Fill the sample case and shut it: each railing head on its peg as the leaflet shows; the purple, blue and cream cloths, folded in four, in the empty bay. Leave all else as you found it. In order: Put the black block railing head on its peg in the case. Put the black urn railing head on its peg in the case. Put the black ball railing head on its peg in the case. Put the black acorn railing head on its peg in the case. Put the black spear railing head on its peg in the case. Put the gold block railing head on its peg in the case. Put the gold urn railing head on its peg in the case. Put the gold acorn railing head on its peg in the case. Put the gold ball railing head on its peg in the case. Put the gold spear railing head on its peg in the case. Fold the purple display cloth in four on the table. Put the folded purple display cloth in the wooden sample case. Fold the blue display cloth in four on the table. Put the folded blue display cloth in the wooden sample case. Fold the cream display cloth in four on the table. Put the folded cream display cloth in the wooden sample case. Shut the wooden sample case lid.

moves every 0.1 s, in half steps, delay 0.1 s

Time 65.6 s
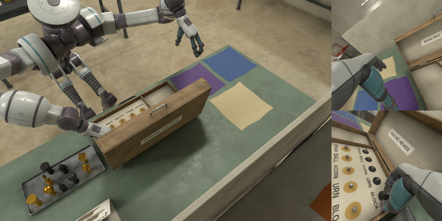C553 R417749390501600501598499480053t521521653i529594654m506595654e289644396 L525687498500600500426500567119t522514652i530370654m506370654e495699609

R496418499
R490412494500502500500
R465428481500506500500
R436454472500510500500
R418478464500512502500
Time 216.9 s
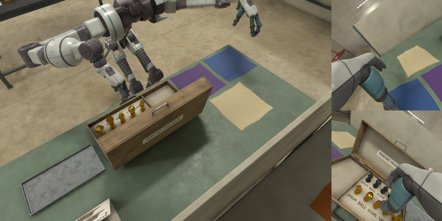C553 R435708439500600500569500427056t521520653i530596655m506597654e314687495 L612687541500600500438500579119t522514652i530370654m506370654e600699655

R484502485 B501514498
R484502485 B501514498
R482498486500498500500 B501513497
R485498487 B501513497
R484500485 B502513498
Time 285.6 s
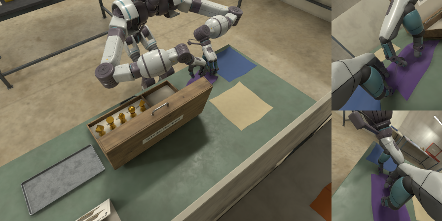C553 R544751514501600499591500541031t521532653i530584655m506583655e411717480 L568757529510598482454520587032t522468653i530416655m506416654e624730649

R502510526500478502500 Lt500501501
R501516522500482500500
R500526516500488500500
R500532508500492502500
R500530502
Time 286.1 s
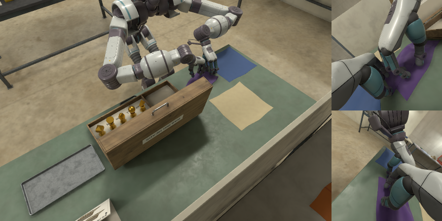C553 R544755520500600499583500555031t521532653i530584655m506583655e415720481 L568757529510598482454520587032t521468654i530416655m506416654e624730649

R500524500
R500518498 Lt500502500
R500512500
hold
hold
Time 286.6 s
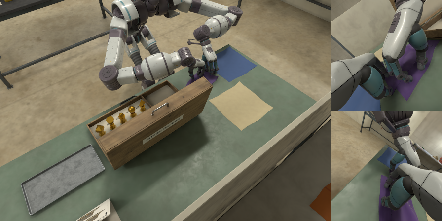C553 R544759520500600499583501556030t521532653i530583655m506583655e415722481 L568757529510598482454520587032t521468653i530416655m506416654e624730649

R500508498 Lt500502500
R500504498502498500500
R500498500502494500500
R499492502500490500500
R497492503500480500500
R495494505500472500500e514496499
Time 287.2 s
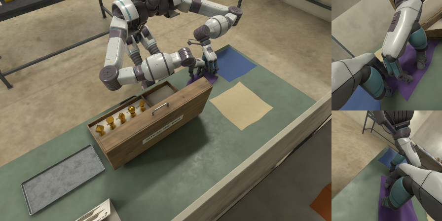C553 R544758520500600500580500559030t521533653i530583655m506583655e416722481 L568757528510598482454520587032t521468653i530416655m506416654e624730649

R495498505500468500500
R497498505500466500500
R495500505500466502500
R495500503500468502500
R495502505500468500500
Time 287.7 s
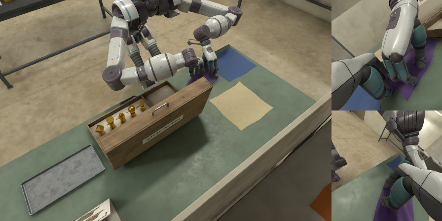C553 R542757522500600500560500580030t521533653i530583655m506583655e421723481 L568757529510598482454520587032t521468653i530416655m506416654e624730649

R495502505500468500500e527498500
R495506503499470502500
R497508503499474502500
R499512502500484502500
R500512500500494500500
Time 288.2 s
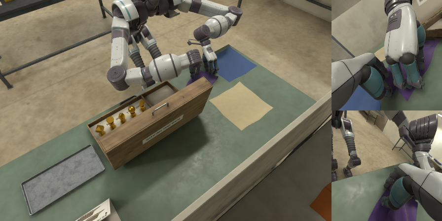C553 R541758523500600500535500594030t521533653i530583655m506583655e427724481 L568757529510598482454520587032t521468653i530416655m506416654e624730649

R500510500500498500500
R500512498
R500512498500498502500 Lt501502501
hold
hold
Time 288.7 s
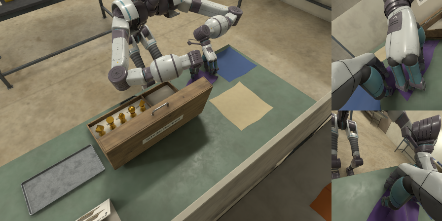C553 R541759523500600500531500595030t521533653i530583655m506583654e428725481 L568757529510598482454521587032t521468653i530416655m506416654e624730649

hold
L498504500
L497504503
L495504503t500503500
L493504506
Rm501501500 L490504509
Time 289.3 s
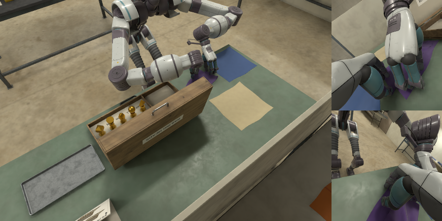C553 R541759523500600500531500595030t521533653i530583655m506583654e428724481 L567757529510598482454521587032t522468653i530416655m506416654e624730649

L488504511
L488504511
L488504511t500504501
Rm499501500 L487504513
L487504513
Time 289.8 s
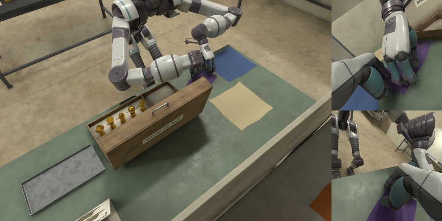C553 R541759523500600500531500595030t521533653i530583655m507583654e428724481 L564757532510598482454521586032t522468653i530416655m506416654e624731650

L488504511
Ri500499500m500500501 L488504511
Rt499500501 L490504509
L492504508e502496500
L493504506
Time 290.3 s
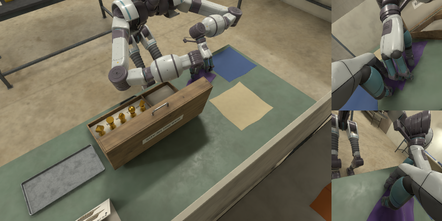C553 R541759523500600500531500595030t521533653i530583655m506584655e429724481 L561757535510598482454521586032t521468653i530416655m506416654e624732650

L497504503
Ri500501500
L500504500
Rt500499500
hold
Rt500499499 L500502500t500505500i500499500m500498500
R502506500t500495499i500505500m500504500 L500494500t500509500i500495500m500495500
R500498500t500490499i500509500m500509500 L500480500t500513500i500492500m500492501
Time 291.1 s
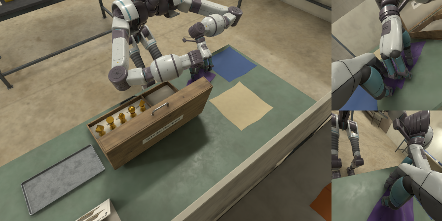C553 R541759523500600500531500595030t521533653i530583654m506583655e428725481 L560757536510598482454521587035t521470653i530415655m506415654e624731650

R500488500t501485500i500514500m500514500 L502462500500504500500t500512500i500489500m500490501
R500476500t501484500i500512500m500516500 L502450500502510500500t500506500i500491500m500491500
R500466498500502500500t500493500i500506500m500507500e501478496 L502452500504520501500t500501500
R497462495t500499500m500501500e497474495 L504462499506528501500
R491458488500506500500 L506470499508532500500
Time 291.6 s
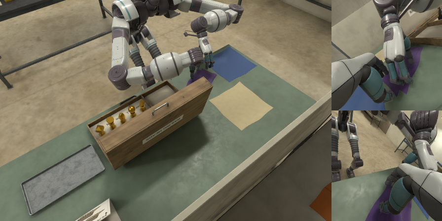C553 R540753523500600500531500595062t522516653i530598655m506600655e429722481 L561747536508598483464518591059t521482653i530403655m506403654e625726650

R485460479500512500500 L506474499508532500500e508468527
R479464470500516500500 L506478499509534502500e506470527
R476468467500518500500 L506480499507534503500e503476522
R475472465500518500500 L506484499506532501500
R475474463500518500500 L506484499506532501500
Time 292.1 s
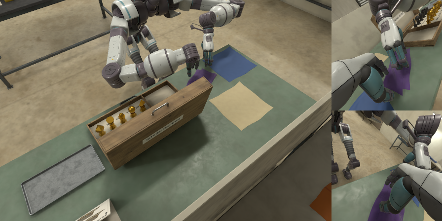C553 R536743516500600500543500590059t522518653i530598655m506598655e422717480 L562740536504599489493511599059t521481653i530403655m506402654e627718656

R473474463500518500500 L505484497509534502500
R474472467500518500500 L505484497509534502500
R476474469500516500500 L503482497509532502500
R481480472500514500500 L504482499506532501500
R484484475500512500500e474484502 L504486499506528501500
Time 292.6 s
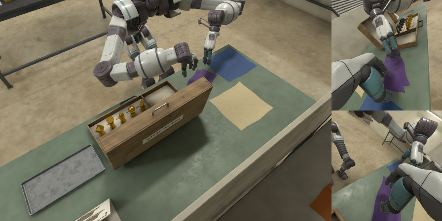C553 R529736507500600500557500582059t522518653i530598655m506598655e411713480 L563736536500600496524504597059t521481653i530403655m506402654e628715657

R487486480500510500500 L504490499506524501500
R491488486500508500500 L504492499504516501500
R494494491 L502494500504510501500
R497496497500502500500 L502496500502506500500
hold
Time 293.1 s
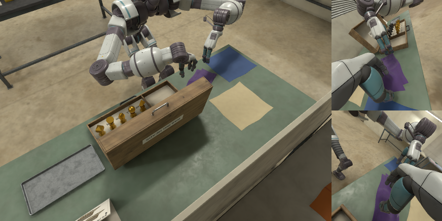C553 R526733503500600500563500578059t522518653i530598655m506598655e406711480 L563733536500600500541500591059t521481653i530403655m506402654e628714654

L500500500
hold
Rt500502500i500498500m500498500 Lt500498500i500502500m500502500
R501502498500506500500t500503500m500499500 Lt500496500m500501500
R501502496500512500500t500509500i500495500m500497500 Lt500492499i500504499m500502499
R502504491500518500500t500501500i500499500m500499500 Lt500499500i500501500m499500500
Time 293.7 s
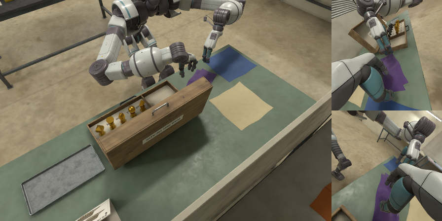C553 R527733502500600500565500576056t522520653i530596655m506597655e406711480 L564733536500600500541500591055t522479653i530404655m506404654e628714654

R504506489500522500500t500506500i500496500m500497500 Lt500502500m500501500
R506506488500528500500t500497500i500501500m500500499 L495506497
R505506487500532498500m500501500 L488510494
R505506487500534498500m500501500e470492505 L482516492500500498500
R503508485500536498500e472490504 L475520491
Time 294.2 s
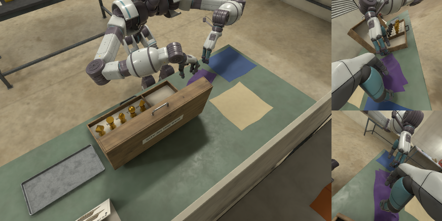C553 R528735499500600500582500557053t522522653i530595655m506595654e401711481 L562734535500600500541500591054t521479653i530405655m506405654e628714653

R505508487500534500500t500499500e476492503 L469526489497498497500e497504480
R505506487500534500500 L464530488497498497500
R505504487500534498500 L464528486497500497500
R505508487500534498500 L464530488497500497500
R505508485500534498500 L466528487
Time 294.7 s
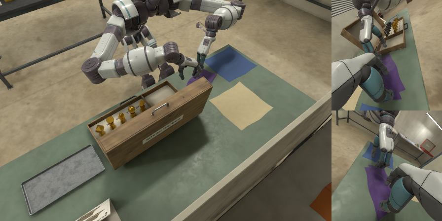C553 R529737495500600500596500528054t522521653i530595655m506595654e396708482 L553742532503600498540501592054t521479653i530405655m506405654e627717647

R505506485500534498500 L469528489498498499500
R505506487500534498500 L475528489
R505508487500534500500e496490501 L480528492499500496500
R505508487500534500500e498488500 L487530495
R507506486498534500500 L491530496
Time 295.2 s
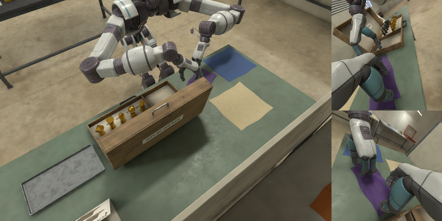C553 R531739491500600500600500496054t522521653i530595655m506595654e393707483 L546749529506600497539500592054t521479653i530405655m506405654e625721640

R507508486498534499500 L496526499498500500500
R507508486500534498500 L498524500
R505506487500534500500 L500522500
R505506487500534500500 L500520500
R506506488498530500500 L500518500
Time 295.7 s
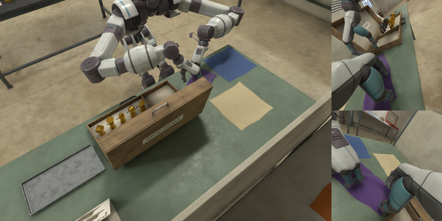C553 R532741488500600500593500464054t522521653i530595655m506595654e394707482 L546756528506600496539501592054t521479653i530405655m506405654e624725641

R504506489498526500500e509494496 L500514500
R503504493498518500500 L500510500e500500502
R501502496500512500500 L500508500
R501500498500506500500 L500508500
hold
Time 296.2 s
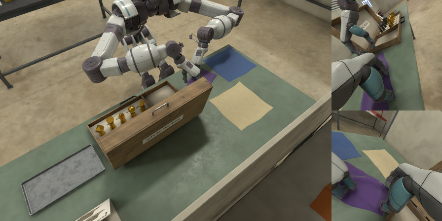C553 R533742485500600500585500447054t522521653i530595655m506595654e397706481 L546759528506600496539501592054t521479653i530405655m506405654e624726641

hold
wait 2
L502508500500500502500t501497500i500504500m500503500
L502508500501500504500t500493500i500507500m500506500
Lt500490500i500511500m500509500
Lt501488500i500512500m500511500
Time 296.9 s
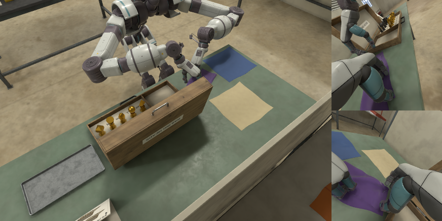C553 R533742485500600500585500447054t522521653i530595655m506595654e397706481 L546759528505600497539501592051t521478653i530407655m506407654e624726641

Lt501489500i500506500m500506500
Lt501496500i500506500m500504500
Lt501496500m500503500
Lt501497499i500504499m500501500
Lt502486497i500510497m500504499
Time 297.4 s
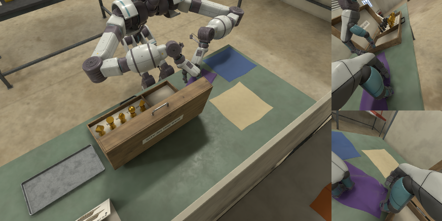C553 R533742485500600500585500447054t522521653i530595655m506595654e397706481 L546758528504600497539501592029t521468653i530418655m506418654e624726641

Lt503478494i500516495m500507498
hold
Lt501490497i500507498
Lt500499500i500501500m500501500
Lt499503502i500499502m500499501
Lt500497500i500503500m500502500
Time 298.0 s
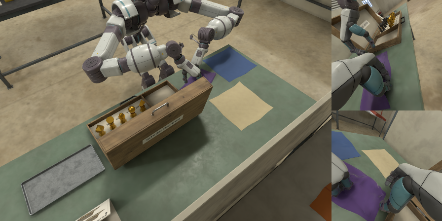C553 R533742485500600500585500447054t522521653i530595655m506595654e397706481 L546759528504600497539501592003t523451649i530431652m506425652e624727641

L500502500500500502500t501487496i500509498m500505499
L500502500t502485494i500510496m500507498
Li500511496
Lt502485495m500504499
Li499512496
Lt502485495m500504500
Lt502484494i499513495m500504499
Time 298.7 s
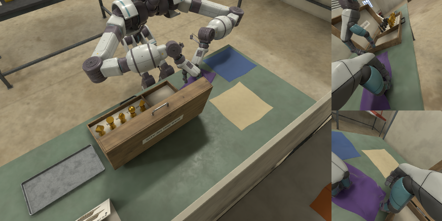C553 R533742485500600500585500447054t522521653i530595655m506595654e397706481 L546759528503600497539502592000t522449650i530432653m506431652e624727642

Lt502483494m500504499
Li499514495m500504499
hold
Lt502482493m501505498
L502504500i500515494
hold
R500502500 Lm500505498
R496506499500504500500 L500500500
R490510500500508500500 L500496500t503483493
